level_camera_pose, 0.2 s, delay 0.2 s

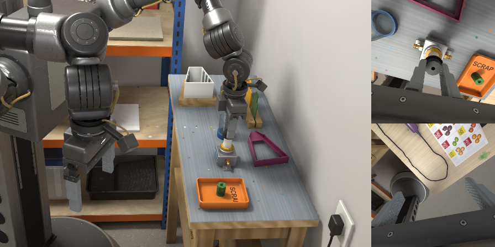R -129 634 732, 0 100 0, -35 0 -94, 110. L 179 819 1206, 0 100 0, 20 0 -98, 25. Base. Camera 926, 4 55 83, 100 -7 0
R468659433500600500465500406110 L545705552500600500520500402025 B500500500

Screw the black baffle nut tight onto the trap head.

L545705552500600500520500402038
